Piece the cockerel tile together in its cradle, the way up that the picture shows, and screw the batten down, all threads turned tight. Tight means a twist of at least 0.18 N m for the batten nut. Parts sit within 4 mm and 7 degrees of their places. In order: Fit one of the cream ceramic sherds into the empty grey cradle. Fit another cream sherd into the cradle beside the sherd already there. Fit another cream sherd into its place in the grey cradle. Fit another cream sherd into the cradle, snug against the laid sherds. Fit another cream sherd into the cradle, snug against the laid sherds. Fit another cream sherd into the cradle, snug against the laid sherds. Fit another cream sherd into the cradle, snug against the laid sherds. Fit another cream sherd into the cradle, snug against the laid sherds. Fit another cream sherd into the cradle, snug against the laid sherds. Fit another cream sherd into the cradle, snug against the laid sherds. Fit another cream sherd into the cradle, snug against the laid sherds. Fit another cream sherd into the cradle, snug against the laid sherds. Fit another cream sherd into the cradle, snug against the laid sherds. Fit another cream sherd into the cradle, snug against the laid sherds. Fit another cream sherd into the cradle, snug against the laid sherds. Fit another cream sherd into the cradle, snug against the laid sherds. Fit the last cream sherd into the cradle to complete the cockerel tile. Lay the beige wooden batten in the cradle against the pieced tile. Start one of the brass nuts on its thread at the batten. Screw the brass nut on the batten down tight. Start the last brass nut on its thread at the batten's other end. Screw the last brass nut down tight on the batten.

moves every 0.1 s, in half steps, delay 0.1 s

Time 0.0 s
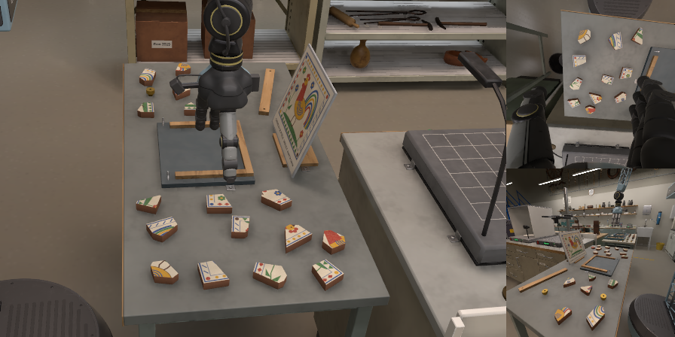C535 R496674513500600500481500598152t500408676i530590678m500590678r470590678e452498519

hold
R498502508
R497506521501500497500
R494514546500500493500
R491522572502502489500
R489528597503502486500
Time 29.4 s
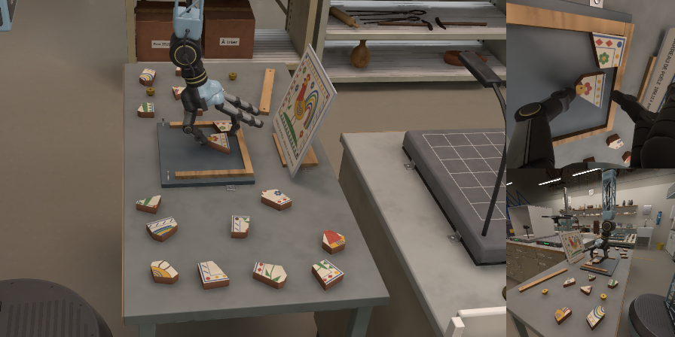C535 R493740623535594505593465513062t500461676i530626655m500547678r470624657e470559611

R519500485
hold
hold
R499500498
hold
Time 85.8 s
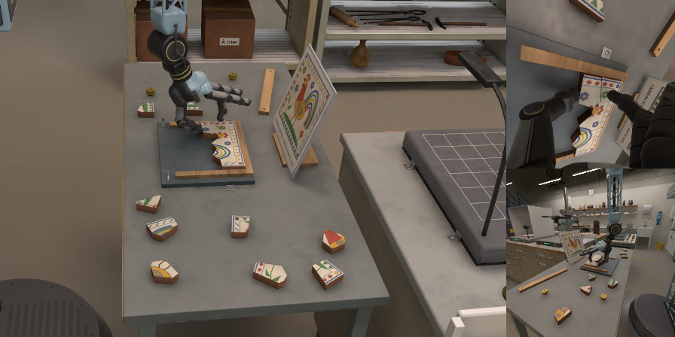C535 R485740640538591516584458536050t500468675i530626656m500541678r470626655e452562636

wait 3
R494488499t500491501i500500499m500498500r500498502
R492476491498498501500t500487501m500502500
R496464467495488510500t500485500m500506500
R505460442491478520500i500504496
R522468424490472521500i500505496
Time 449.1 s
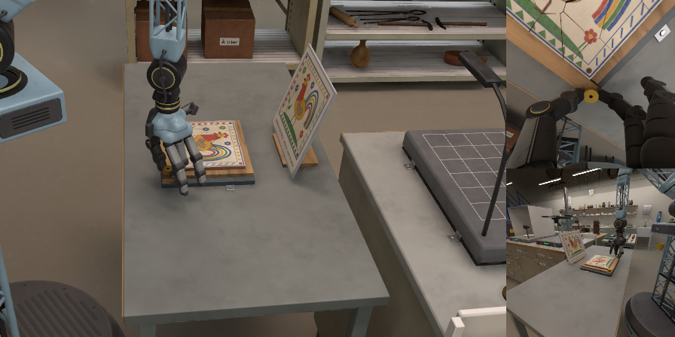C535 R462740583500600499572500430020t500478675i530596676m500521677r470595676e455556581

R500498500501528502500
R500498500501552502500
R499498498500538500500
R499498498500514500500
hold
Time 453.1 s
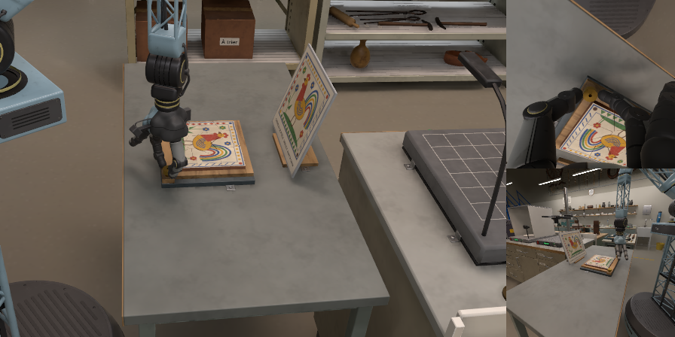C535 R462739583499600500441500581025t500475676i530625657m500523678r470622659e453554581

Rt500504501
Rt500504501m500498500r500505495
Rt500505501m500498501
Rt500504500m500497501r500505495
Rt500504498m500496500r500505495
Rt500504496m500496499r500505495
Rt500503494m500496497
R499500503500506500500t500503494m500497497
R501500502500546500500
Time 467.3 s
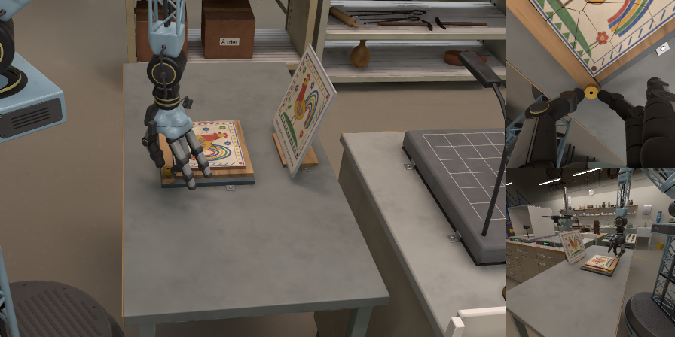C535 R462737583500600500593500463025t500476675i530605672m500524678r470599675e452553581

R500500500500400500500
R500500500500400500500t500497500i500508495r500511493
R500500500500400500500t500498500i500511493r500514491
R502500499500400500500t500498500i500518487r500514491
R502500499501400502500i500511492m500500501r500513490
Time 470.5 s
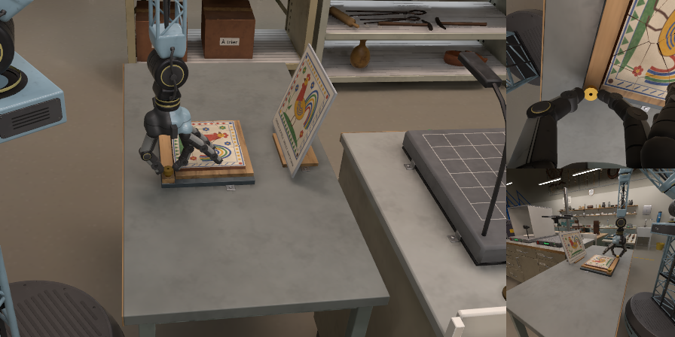C535 R463738583500600500599500515021t500477676i530626655m500522679r470626655e453554580

R499500498500610500500
R499500498498610501500
R499500498498610501500
R497500499500602500500
R499500498500562500500
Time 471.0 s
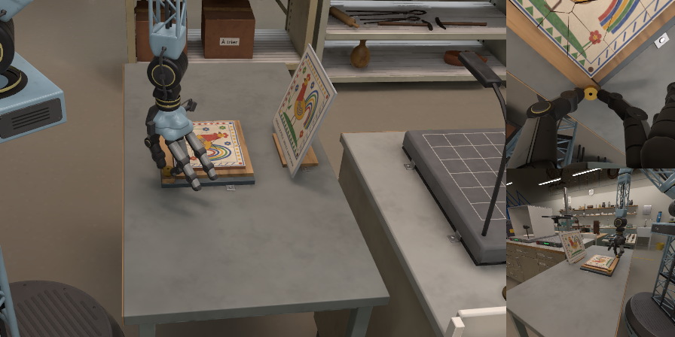C535 R463738583499600500563500422021t500477676i530626655m500522678r470626655e453554580

R499500498500520500500
R498500501t500501499m500499500
Rt500502499
hold
R498500501500498500500t500501500m500499500
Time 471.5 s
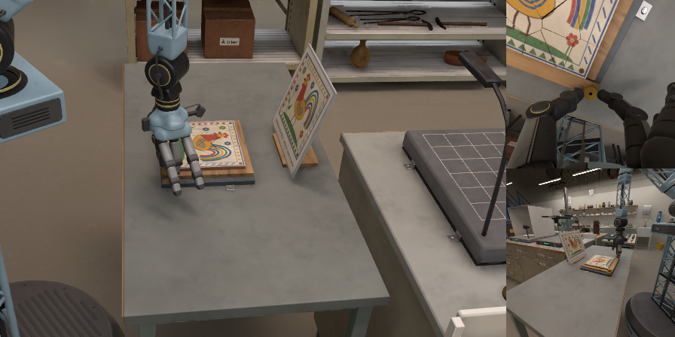C535 R462738583500600500548500412023t500476676i530626655m500522679r470626655e453554580

R500498500500490500500t500500501
R500496500500462500500t500499500m500499499
R500494500500434500500t500499500m500500499
R500496500500420500500
R500500500500418500500t500497500m500503500
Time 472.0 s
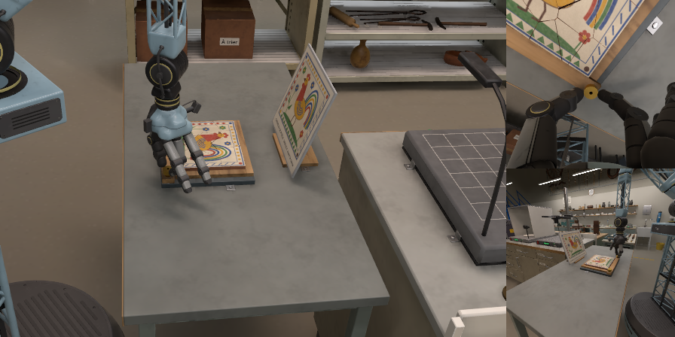C535 R462737583500600500575500434025t500475677i530626655m500523678r470626655e452553580

R500510500500418500500t500494500m500507500
R500516500500424500500t500495499i500499501m500505500r500499501
R500512500500454500500m500502500
R500504500500484500500
Ri500499501r500499501
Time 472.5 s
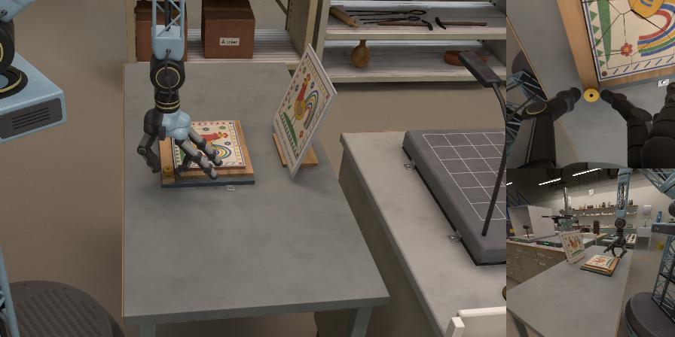C535 R462740583500600500599500489035t500470676i530625656m500528678r470625656e454555581

hold
Rt500502500m500498500
Rt500505500m500495500
Rm500495500
Rt500505500m500494500
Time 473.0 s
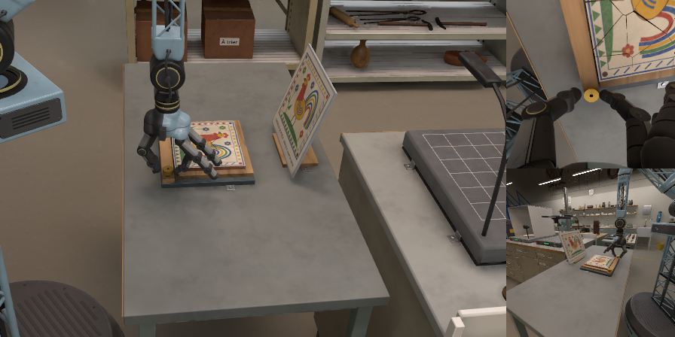C535 R462740583500600500599500489028t500473676i530625657m500525678r470625657e454555581

Rt500505500m500499500
Rt500505500
Rt500501500m500497499
Rt500509497i500497503m500481494r500497503
Rt500518492i500493506m500467485r500493506
Rt500526488i500493506m500458478r500493506
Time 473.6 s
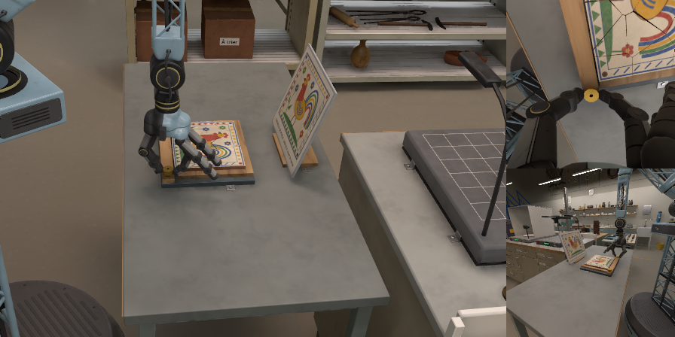C535 R463740583500600500599500489021t500477676i530622659m500522678r470622659e454555581

Ri500492506r500492506
Rt500526488i500492506r500492506
Ri500492506r500492506
Ri500492505r500492505
Ri500492505r500492505
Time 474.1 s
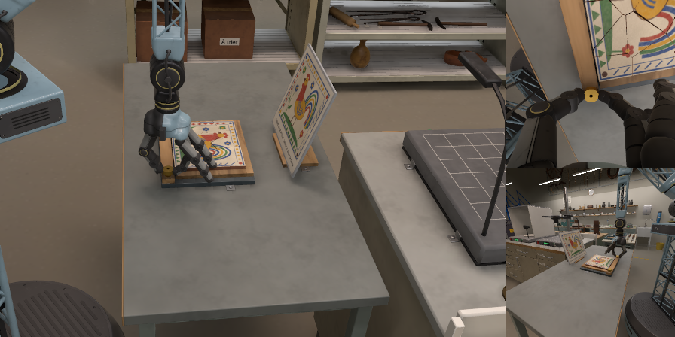C535 R462740583500600500599500489020t500478675i530610668m500522678r470610668e454555581

R500498500500506500500i500492505r500492505
R500498500500538500500i500492505r500492505
R500498500500570500500
R500498500500584500500
R500498500500582500500
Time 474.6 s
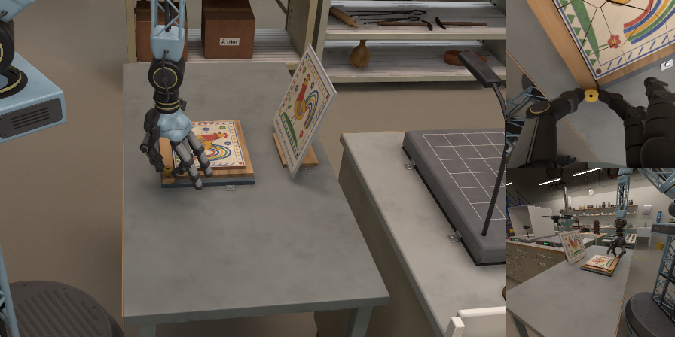C535 R462740583500600500585500448020t500478675i530600675m500522678r470600675e454555581

R499498498500550500500
R499498498500516500500
hold
hold
R499498498501528502500
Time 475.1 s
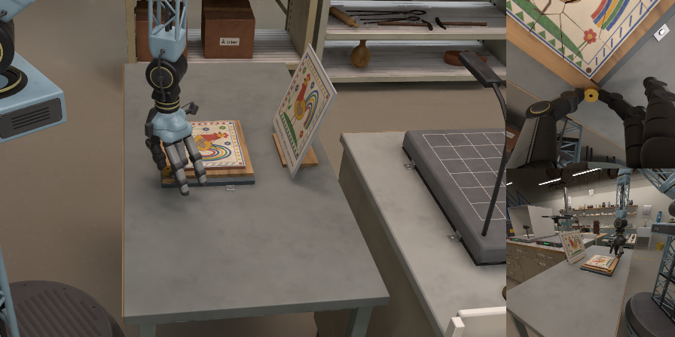C535 R462740583500600500571500430020t500478675i530599675m500521678r470599675e454555580

R499498498501552502500
R499498498500538500500
hold
R499498498500502500500
hold
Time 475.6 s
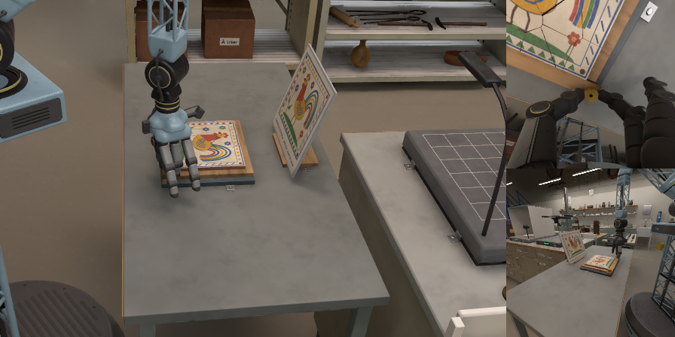C535 R462740583500600500551500414020t500478675i530599675m500521678r470599675e455555580

hold
R499498498500528500500
R499498498500552500500
R499498498500538500500
hold
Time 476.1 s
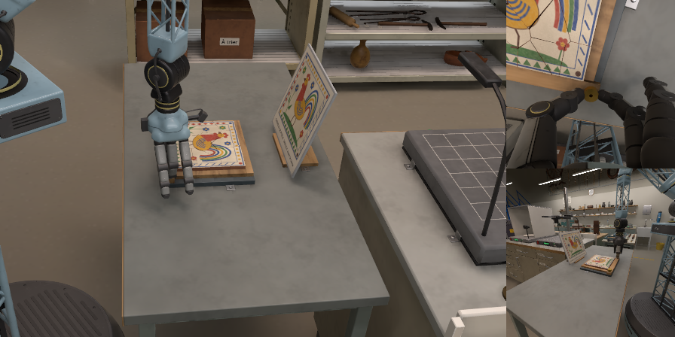C535 R462740583500600500528500404020t500478675i530599675m500521678r470599675e455555579

hold
Rt500520492i500499500m500468486
R499498498500490500500t500507498i500499500m500489497
R499498498500454500500t500499500i500501500m500500501
R499498498500416500500i500501500m500501500
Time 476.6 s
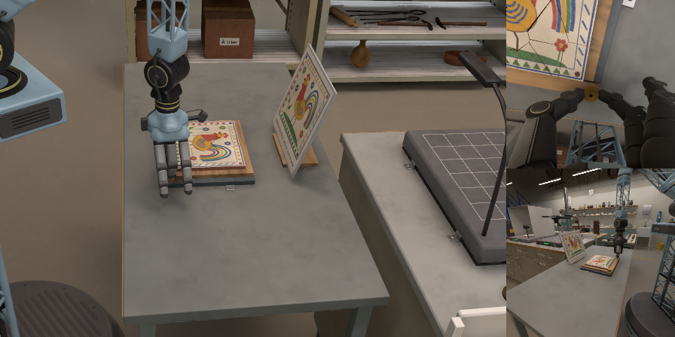C535 R462740583500600500541500409022t500476676i530599675m500522679r470599675e455555580

R500500500501398502500t500500499
R500500500501396502500t500500499m500500499
R500500500500398500500t500498500m500502499
R500500500500406500500t500494500i500508495m500505499r500508495
R501500502500442500500t500494500i500513492r500514491
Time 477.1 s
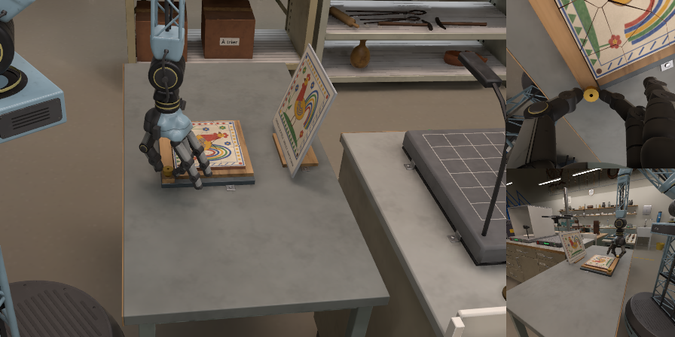C535 R462740583500600500598500481029t500474675i530601674m500526678r470601674e454555581

R500500500500480500500t500496500i500514491r500515490
Ri500514490m500501500r500515489
Ri500512491r500512491
Rt500501500i500510491m500499500r500510492
Rt500504500m500496500
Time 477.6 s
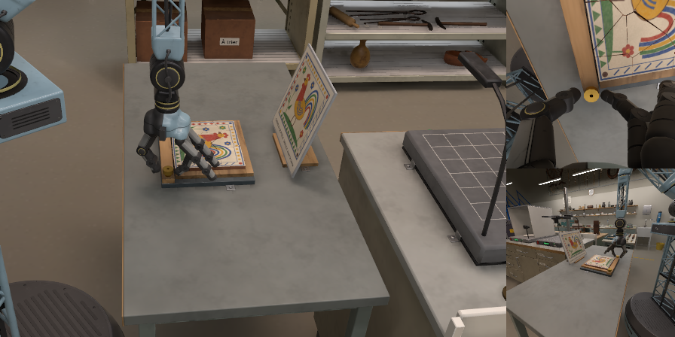C535 R462740583500600500599500490035t500470675i530621660m500529678r470623659e454555581

Rr500502498
Rt500504500m500496500
Rt500504501m500496501
Rt500504501m500496501
Rt500504500m500501500
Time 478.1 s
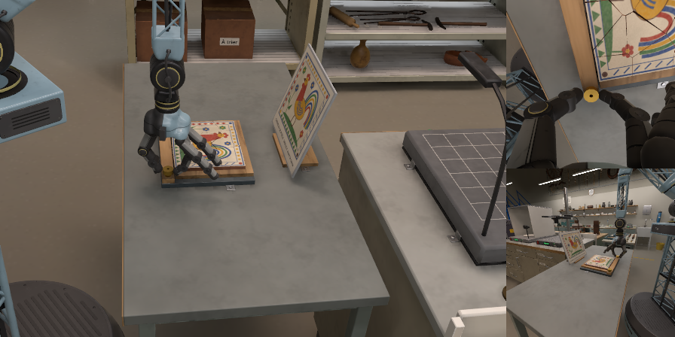C535 R462740583500600500599500489025t500475676i530624657m500524679r470625657e454555581

Rt500502500
Rt500510497i500499502m500483494r500497503
Rt500519492i500496503m500468487r500493506
Rt500527487i500493506m500458479r500493506
Ri500492506r500492506
Ri500492506r500492506
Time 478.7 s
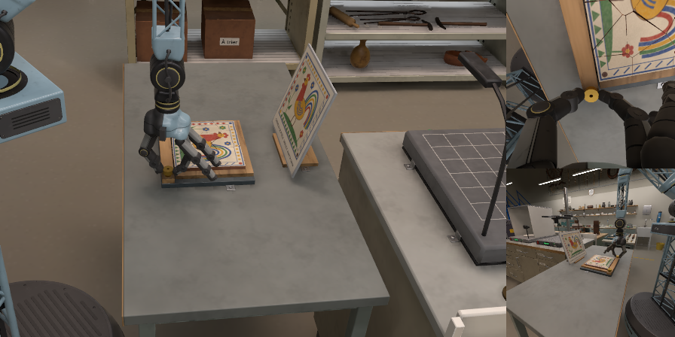C535 R462740583500600500599500489020t500478675i530620661m500522677r470618662e454555581

Ri500492506r500492506
Ri500492505r500492505
R500498500500506500500i500492505r500492505
R500498500500538500500i500492505r500492505
R500498500500570500500i500492505r500492505
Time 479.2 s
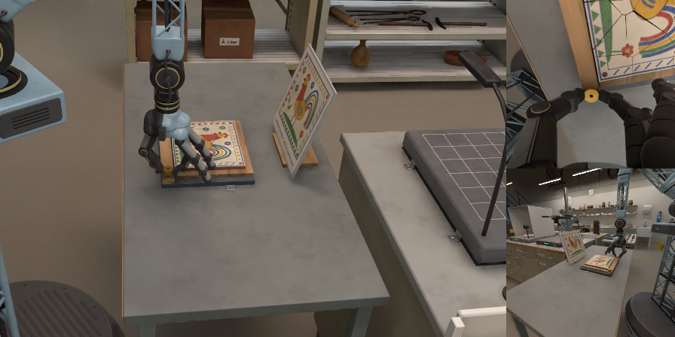C535 R462740583500600500599500484020t500478675i530607669m500522677r470606671e454555581

R500498500500584500500i500492504
R500498500500582500500i500492504
R500498500500552500500i500493503r500499500
hold
hold
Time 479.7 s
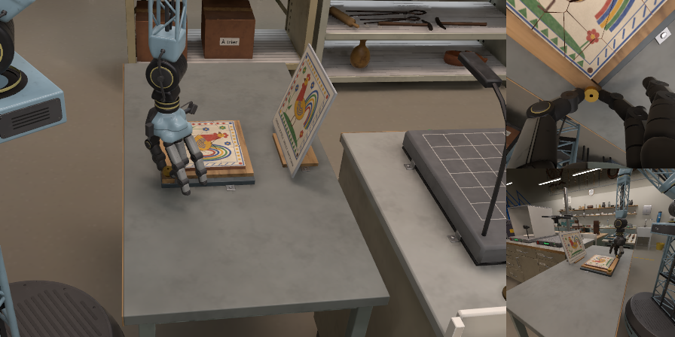C535 R462740583500600500572500430020t500478675i530596675m500522677r470599675e454555580

Ri500499501r500497501
hold
hold
R502498503500528500500r500497501
R502498503500554500500
R504498502502540499500
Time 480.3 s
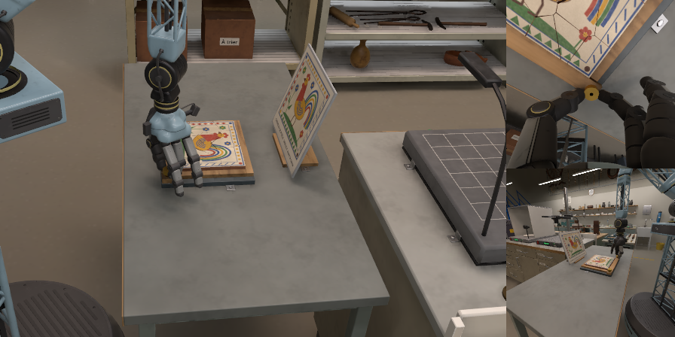C535 R462740583500600499556500417020t500479675i530594676m500522677r470595676e454555581

hold
hold
R507500503500528500500
R506500501500554500500
R503500501500540500500
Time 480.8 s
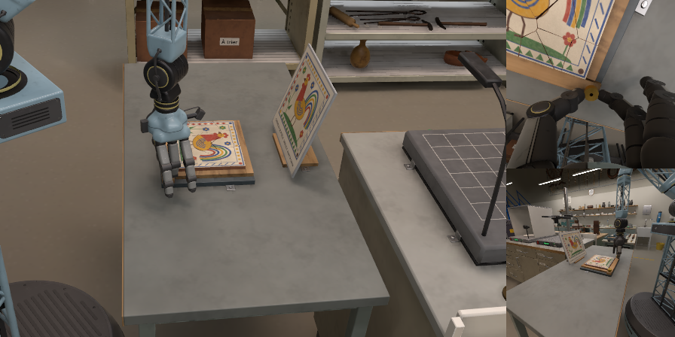C535 R462740583500600500533500406020t500478675i530594676m500522677r470594676e455555580

hold
hold
R507498500t500519492m500469486
R507498500502488499500t500507498m500489497
R507500500502452499500t500499500m500500501
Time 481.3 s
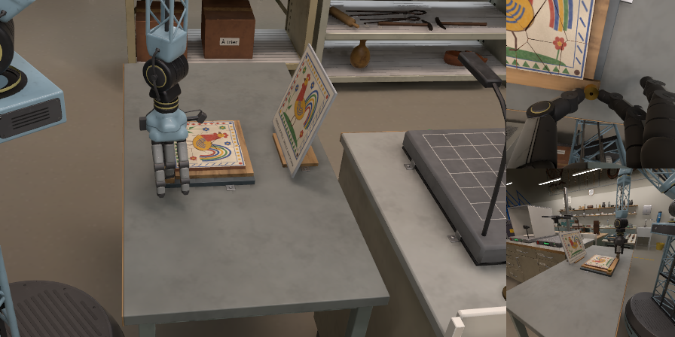C535 R462740583500600500530500404020t500478675i530594676m500522678r470594676e455555579

R506500501500418500500m500501500
R503500501500400500500t500500499
R500502500500404500500t500500499m500500499
R499502498500440500500t500498499m500501499
Rt500494500i500510495m500504499r500510495
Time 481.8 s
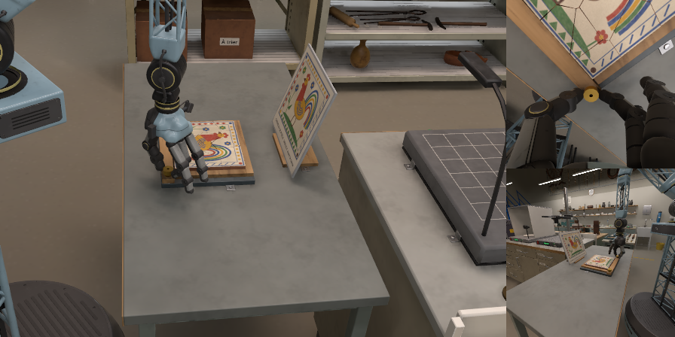C535 R462740583500600500587500450026t500475675i530594676m500524678r470594676e455555580

R498500501500498500500t500494501i500517491m500505500r500517491
Ri500517490m500503501r500517491
Rt500501501i500522485m500499501r500522485
Rt500505500m500496500
Rm500494500
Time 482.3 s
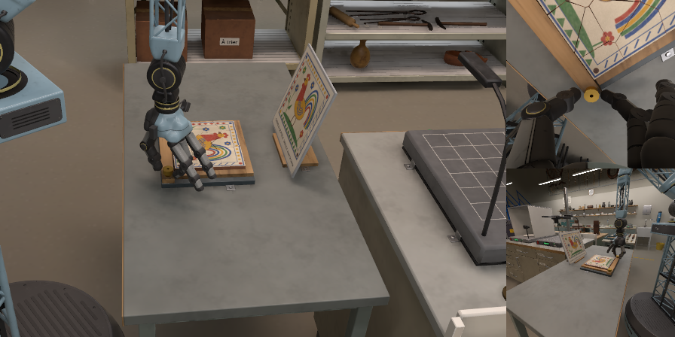C535 R462740583500600500587500451031t500472676i530622659m500527678r470621660e455555580

Rt500506500m500495500
Rt500505500m500499500
Rt500505500
Rt500504498i500501499m500491497
Rt500514494i500498501m500475490r500497503
Rt500523490i500494505m500462482r500493506
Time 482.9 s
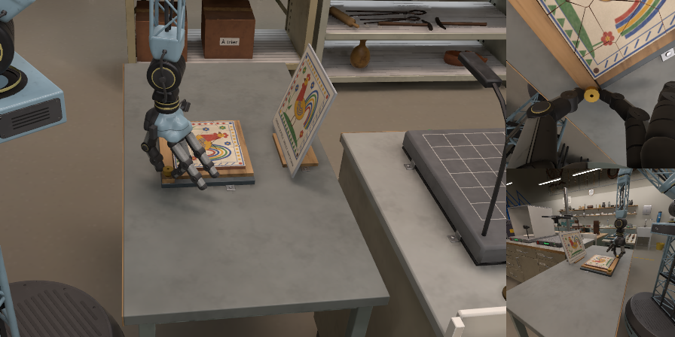C535 R462740583500600500587500451022t500478676i530622660m500523678r470624658e455555580

Rt500526488i500492506m500459479r500492507
R500498500i500493505r500492506
Ri500496503r500492506
Ri500499501r500492506
Rr500492505
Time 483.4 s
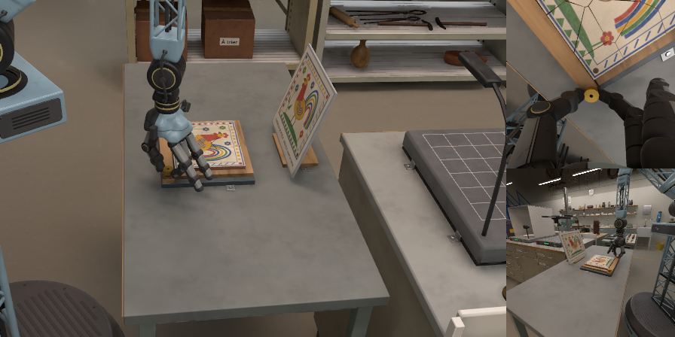C535 R462740583500600500587500451020t500478675i530608670m500522678r470612667e455556580

hold
hold
Ri500499500r500495503
Rr500494503
R500496500
Ri500495503r500496502
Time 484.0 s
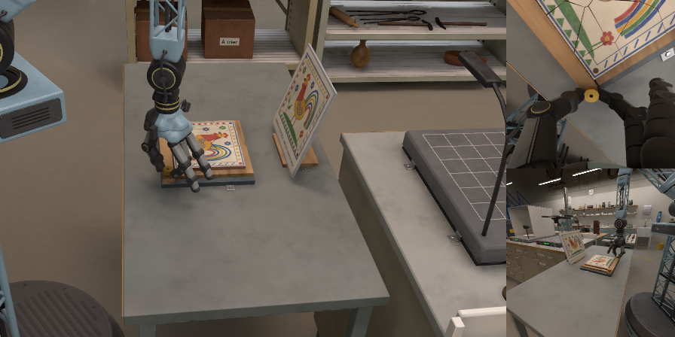C535 R462740583500600500587500451020t500478675i530607670m500522678r470601674e455555580

Ri500493504r500496502
hold
hold
R500496500500528500500i500497501r500498500
R500496500500554500500
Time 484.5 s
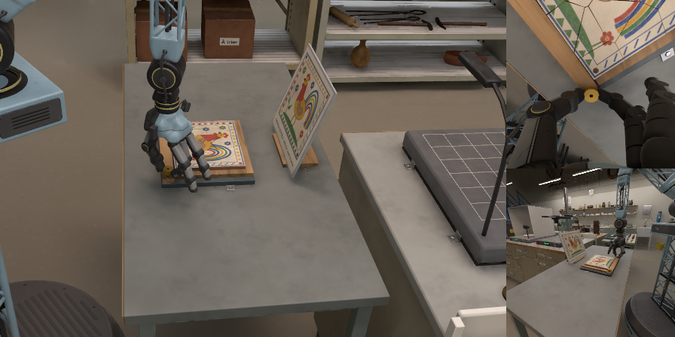C535 R462740583500600500586500449020t500478675i530601674m500522678r470596676e455555580

R500498500500540500500i500497501r500499500
Ri500496501
hold
R501498502
R501498502500506500500
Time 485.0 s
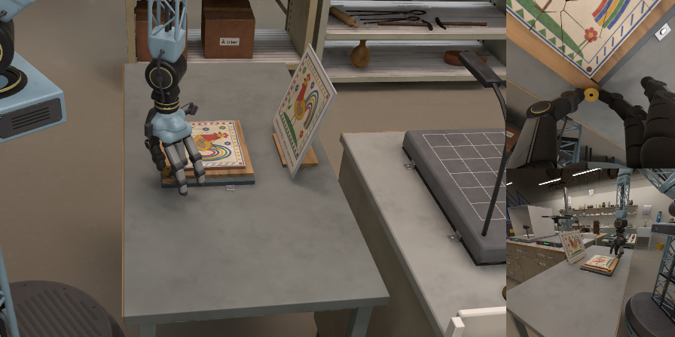C535 R462740583500600500572500430020t500478675i530595676m500522677r470595676e455555580

R502498503500530500500
R502498503500550500500
R502498503502536499500
R505498504502514499500
hold
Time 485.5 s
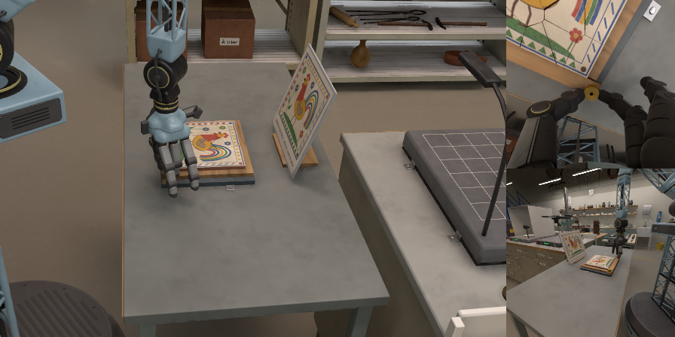C535 R462740583500600500552500414020t500478675i530595676m500522677r470595676e455555579

hold
R504498502500530500500
R504498502500554500500
R503500501500540500500
hold
